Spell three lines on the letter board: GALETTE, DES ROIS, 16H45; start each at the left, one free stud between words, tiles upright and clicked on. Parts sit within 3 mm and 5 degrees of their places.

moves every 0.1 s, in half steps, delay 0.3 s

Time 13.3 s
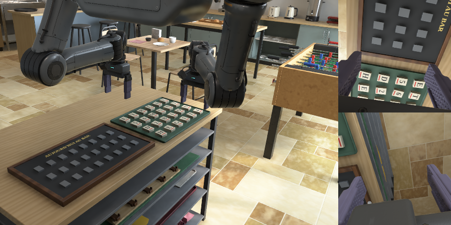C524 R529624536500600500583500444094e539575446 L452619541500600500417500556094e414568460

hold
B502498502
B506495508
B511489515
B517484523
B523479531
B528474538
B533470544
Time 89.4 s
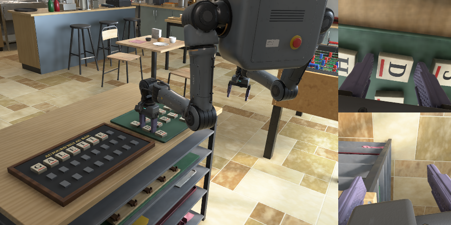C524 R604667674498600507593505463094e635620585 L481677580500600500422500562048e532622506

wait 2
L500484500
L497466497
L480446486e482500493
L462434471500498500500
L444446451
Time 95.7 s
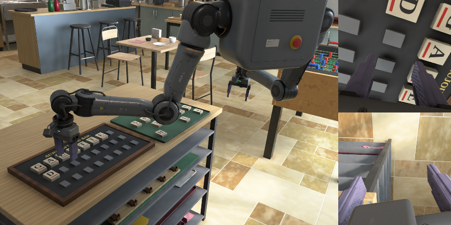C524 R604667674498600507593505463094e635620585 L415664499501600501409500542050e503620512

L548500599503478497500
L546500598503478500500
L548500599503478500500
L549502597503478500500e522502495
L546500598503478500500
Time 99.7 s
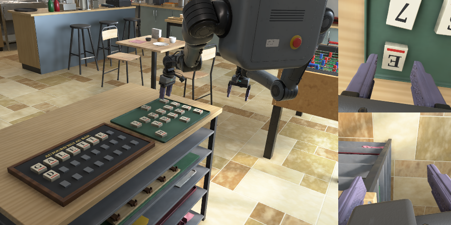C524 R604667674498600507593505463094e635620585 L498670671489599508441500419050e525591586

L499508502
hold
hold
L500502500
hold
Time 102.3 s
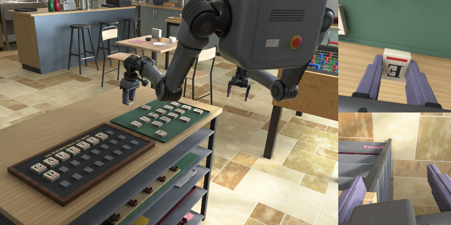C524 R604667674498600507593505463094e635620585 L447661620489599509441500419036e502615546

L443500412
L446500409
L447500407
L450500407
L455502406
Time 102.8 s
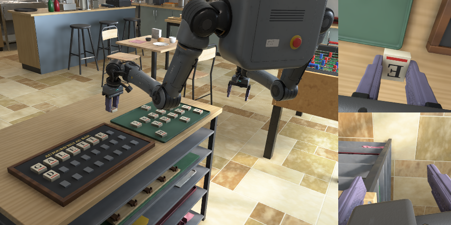C524 R604667674498600507593505463094e634620585 L431661596489599509442501419036e501618535

L459500404499498502500
L462500401
L463500400
L466500400
L472500399
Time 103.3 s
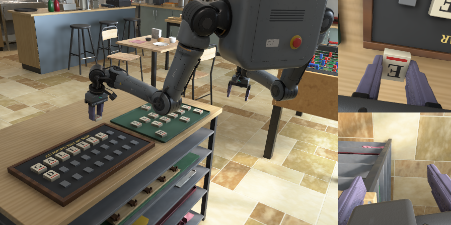C524 R604667674498600507593505463094e634620585 L419661572488599509443500418036e501619529

L476500397e491500480
L480502395
L483500398498498499500
L487500396
L491500394
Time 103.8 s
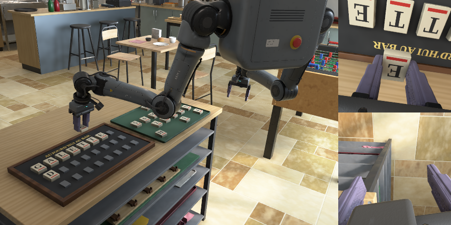C524 R605667674498600507593505463094e635620585 L409661541488599509443500418036e500619523

L497500394
L501502395
L504504394
L507508397499498502490
L510516410
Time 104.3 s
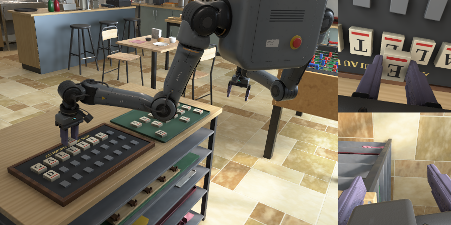C524 R604667674498600507593505463094e635620585 L407662514489599508443500418036e499619519

L510524428
L506526458
L503524487
L500514500
hold
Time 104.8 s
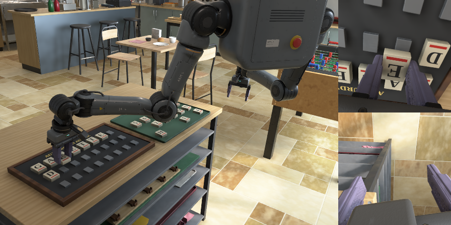C524 R604667674498600507593505463094e635620585 L409665488488599508444500417035e497618516

hold
L500500500
hold
hold
L504502498501498498500
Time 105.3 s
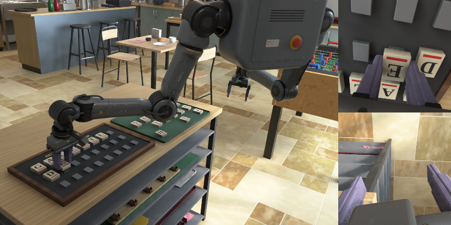C524 R604667674498600507593505463094e635620585 L409668487488599508444500417035e497618517

L505504497
L503508497
L500512500
L499514502
L503518503
L509524502
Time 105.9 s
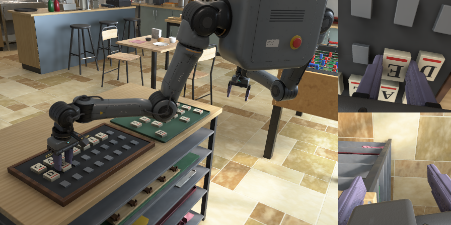C524 R604667674498600507593505463094e635620585 L410670486489599508445500417035e497618517

L513528503
L517536504
L521540507
hold
hold
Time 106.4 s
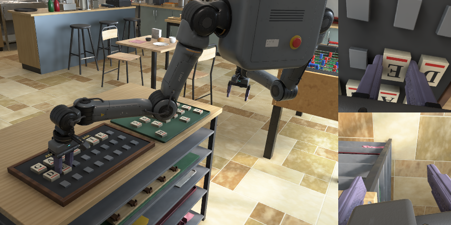C524 R604667674498600507593505463094e635620585 L410672486487599508444500417035e498619519

hold
L510520503
L503504500500500497510
L500500500500500497507
hold
hold
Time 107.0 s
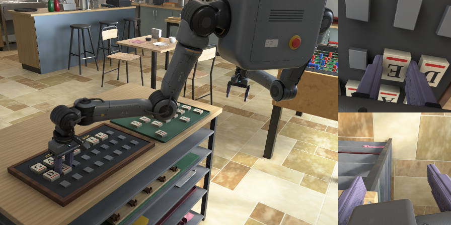C524 R604667674498600507593505463094e634620585 L410673486487599508444500417035e498619519

hold
hold
L500498500
L500484500
L503470505
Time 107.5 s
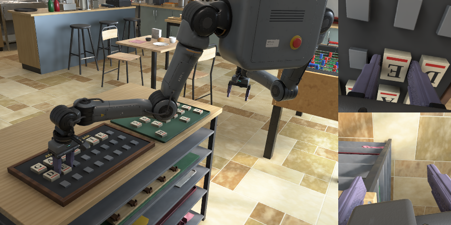C524 R604667674498600507593505463094e635620585 L410673486488599508444500417042e497618519

L519462531500506500500
L537466562500510500518
L549480585500518497500
L554492591500524497500e561514498
L553498593498526499500
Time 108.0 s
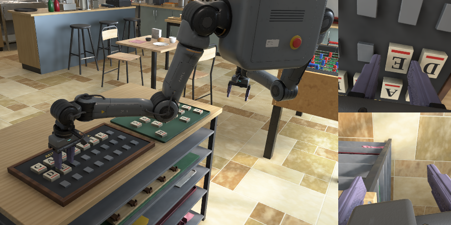C524 R604667674498600507593505463094e635620585 L411667489488599508443500418042e500619517

L553500593498524499500
L554502591500524497500
L554502591500526497500
L553500593498526499500
L553500593498526499500
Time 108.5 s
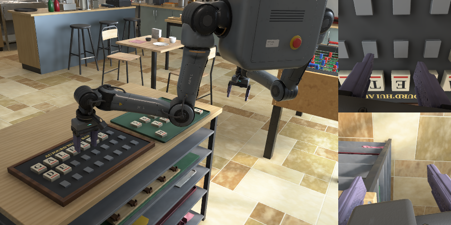C524 R604667674498600507593505463094e635620585 L427664516492599508426499433060e520623517

L553500590500526497500
L554500591500526497500
L552500592498526499500
L552500592498526499500
L552500592500524500500e495498488
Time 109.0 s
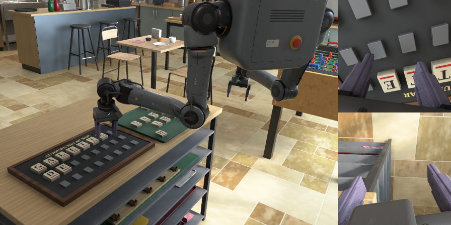C524 R604667674498600507593505463094e635620585 L443664542496600508412500453060e529623513

L553500590500524500500
L553500590498526499500
L553500593498526499500
L552500592498526499500
L552500592498526499500
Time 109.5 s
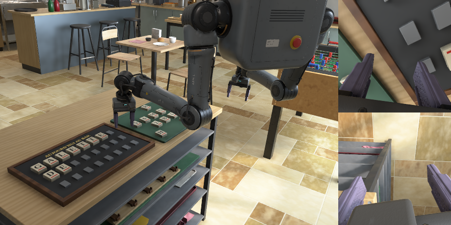C524 R604667674498600507593505463094e635620585 L457664567498600507403499476060e527623510

L552500592498524499500
L552498592500524500500
L552498592500526500500
L554500591498526499500
L553500593498526499500
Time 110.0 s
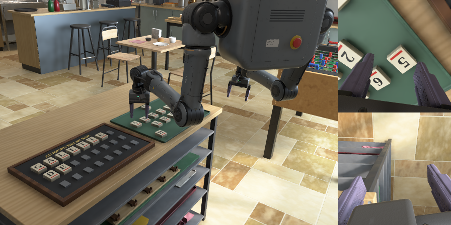C524 R604667674498600507593505463094e635620585 L472664593500600505400500500060e520623518

L552500592500526500500
L553500590500524500500
L553500590497524500500
L552500592497526500500
L552502592500526500500
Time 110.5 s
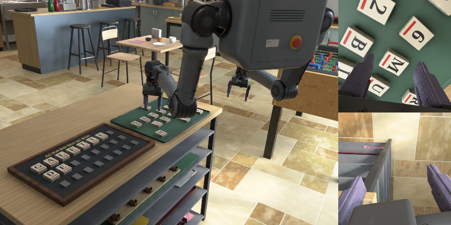C524 R604667674498600507593505463094e635620585 L487664618501600503403500525060e517621535

L548508581500526500500
L539512566499524502500
L526514544500518500500
L513514521500512500500
L506510508500506500500
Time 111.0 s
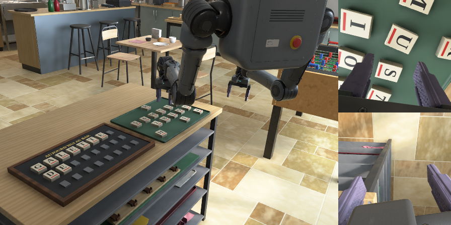C524 R605667674498600507593505463094e635620585 L501665642500600500412500548060e519615555

L502504501
hold
hold
hold
hold
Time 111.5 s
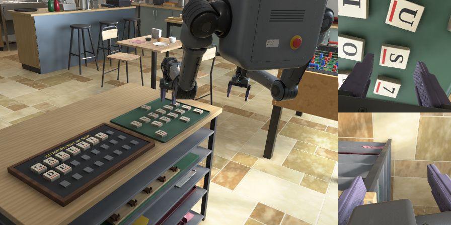C524 R604667674498600507593505463094e635620585 L504668647500600500416500555060e519614558

L500516500
L500532500
L501536498
L500534500500500500483
L500524500
L500510500
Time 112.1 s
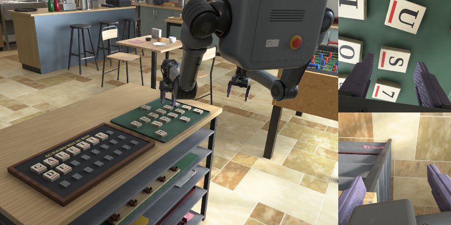C524 R604667674498600507593505463094e635620585 L504672647500600500416500555060e520614558

hold
hold
hold
hold
hold
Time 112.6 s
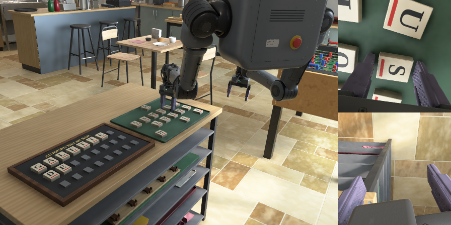C524 R604667674498600507593505463094e635620585 L504677646500600500416500555046e520614558

L500500500502500501497
hold
L500500500500500500497
L500500500498500499497
L500500500500500500497
L500492500
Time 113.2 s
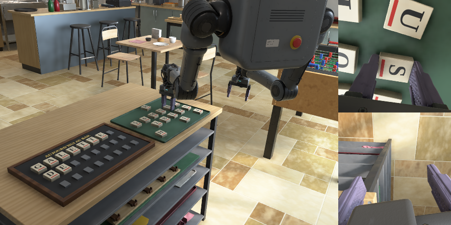C524 R604667674498600507593505463094e635620585 L504677646500600500416500555046e520614558

L498476499
L492454488
L481434469
L468438445
L454462421
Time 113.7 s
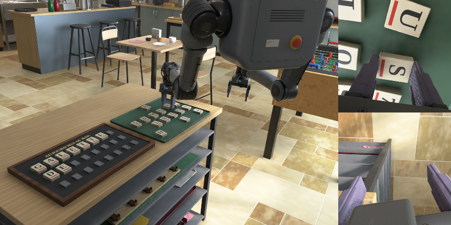C524 R605667674498600507593505463094e635620585 L504673646500600500416500555046e520614558

L447484407
L445496403e491520426
L445500406e496516427
L445502406e503514430
L445502406
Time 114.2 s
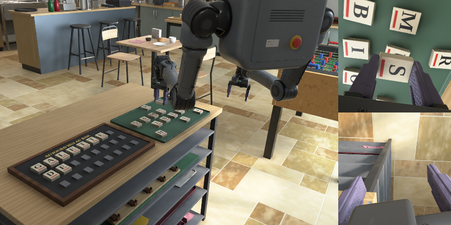C524 R604667674498600507593505463094e635620585 L492661627500600501416499555046e517620543

L445502406
L445500406498502499500
L447500407
L447500407
L445502406499500502500
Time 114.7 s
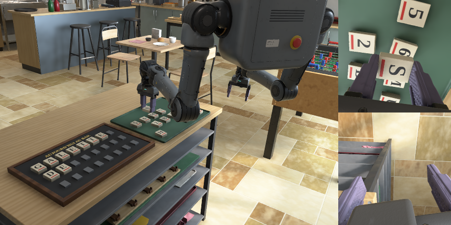C524 R604667674498600507593505463094e635620585 L475662598501600501417500555046e520623521

L445500406
L445500406
L447500407
L447500407
L445500406
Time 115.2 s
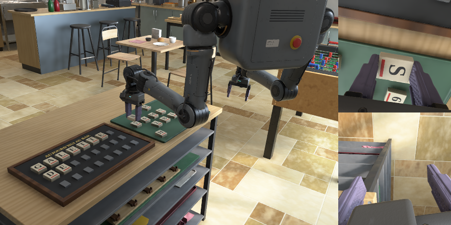C524 R604667674498600507593505463094e635620585 L462661574500600500417500555046e526623514

L445500406e497500500
L445500406e487500503
L444500407e481500508
L444500407499502502500e475500508
L444500407e468500507
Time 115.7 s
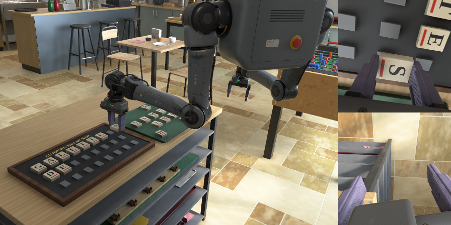C524 R604667674498600507593505463094e635620585 L447662548501600500417500555046e529623514

L445500406e461500504
L445500406e453498500
L445502406e449496496
L444504407e445492491
L449510414500500500490
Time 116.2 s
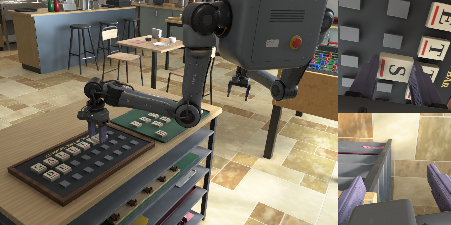C524 R604667674498600507593505463094e635620585 L430662519500600500417500556046e519623516

L456520425
L471528447
L488530477
L498522496
hold
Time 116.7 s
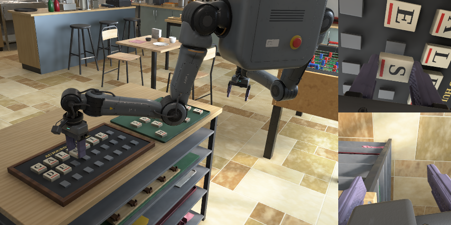C524 R604667674498600507593505463094e635620585 L418665499501600501417500556046e507621515

L500502500
hold
hold
L500506500
L500512500499500502500
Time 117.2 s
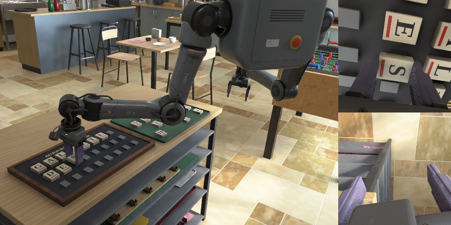C524 R604667674498600507593505463094e635620585 L417669497500600500417500556045e506621515

L500516500
L502518501
L504522501
L509526502
L515530504
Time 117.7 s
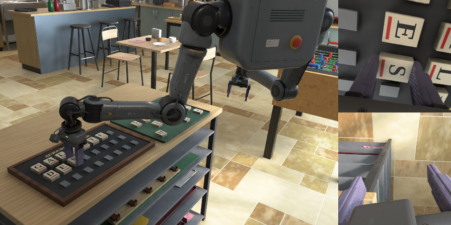C524 R604667674498600507593505463094e635620585 L417672497500600500417500556045e506621515

L519538505
L520538504
hold
hold
hold
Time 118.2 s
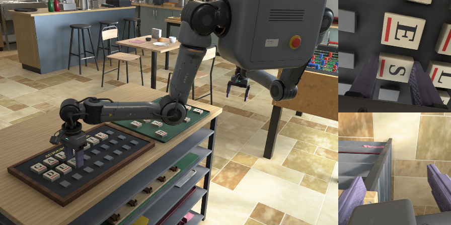C524 R603667674497600507593505463094e635620585 L417673497499600500417499556045e508621515

L510520503
L504504501501500498515
L502500501
hold
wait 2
L500500500
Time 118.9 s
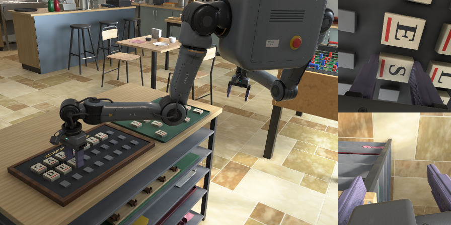C524 R604667674498600507593505463094e635620585 L417673497499600500417500556045e507621515

L498496499
L500482500
L502468507
L514462537
L527462571
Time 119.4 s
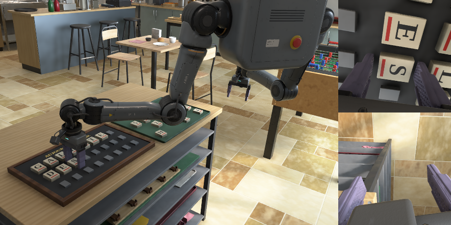C524 R604667674498600507593505463094e635620585 L417673497500600500417500556060e506621515

L537476593500498497500
L540492600
L538500601500498500500e536506501
L539500604e530504499
L540500603501498498500
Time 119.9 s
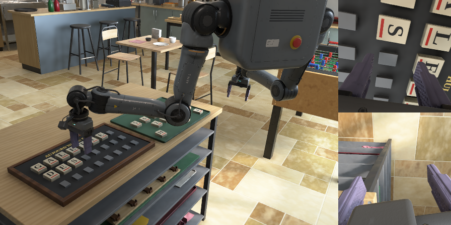C524 R604667674498600507593505463094e635620585 L423664511500600500417500556060e512622516

L538500601501496498500
L537500603
L540502603502498501500
L540500603
L538500601501498498500
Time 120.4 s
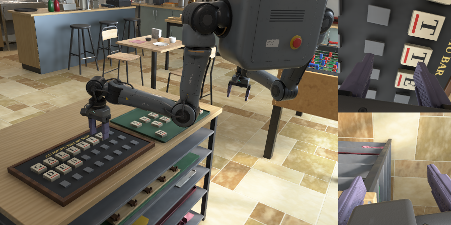C524 R604667674498600507593505463094e635620585 L433664539500600499416500554060e519623516

L537500603501498498500
L537500603
L538500601500498500500
L540500603
L539500604501498498500
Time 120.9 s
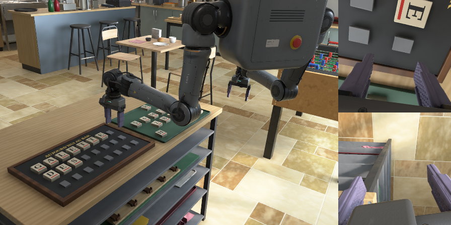C524 R604667674498600507593505463094e635620585 L445664571500600500415500552060e518623520

L539500604503498500500
L538498601503498500500
L538498601500498500500
L540500603500496500500
L539500604
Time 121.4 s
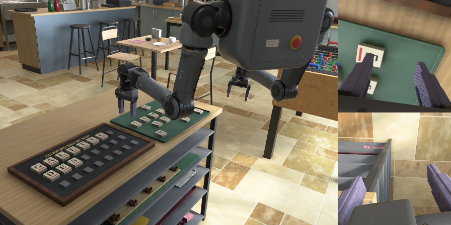C524 R604667674498600507593505463094e635620585 L456664599500600500414500550060e512621531

L540502603
L540502600501498498500
L536506592
L530512579502498501500
L519516552502498501500
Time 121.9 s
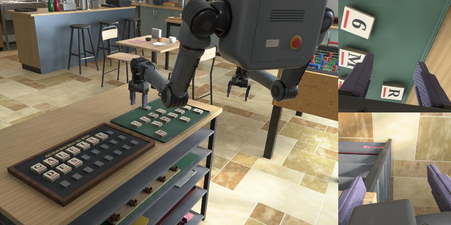C524 R604667674498600507593505463094e635620585 L466664625500600499413500549060e509617546

L511516527
L504510508
hold
L500500500
hold
